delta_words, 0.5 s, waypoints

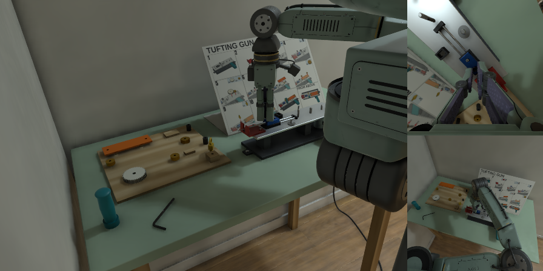R 145 348 776, 0 100 0, -27 0 -96, 8. Base. Camera 457, -4 46 89, 100 9 0

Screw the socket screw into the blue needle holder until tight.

R right 1 down 1 away 1 cw 13 close 8 B500500500
